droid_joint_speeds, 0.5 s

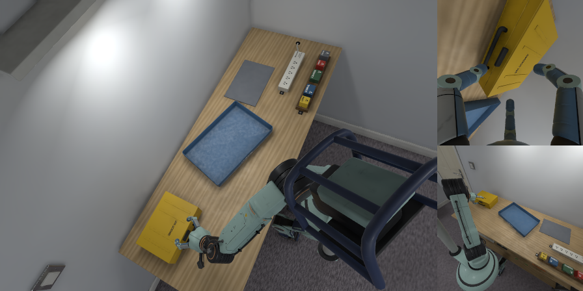R joints -57 24 103 -73 46 109, 425 408 1004, 70 -1 -71, 71 -1 70, 90, tips 0 -52 147, 46 27 147, -46 27 147. Torso joints 233. Base. Camera 123 391 2085, 30 -33 -90, -89 -44 -14

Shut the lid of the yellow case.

[-0.13, -0.18, 0.01, 0.18, 0.16, -0.17, 0.37, 0.000, 0.000, 0.000, 0.000, 0.000, 0.000, 0.000, 0.000, 0.000, 0.000, 0.000, 0.000, 0.000]
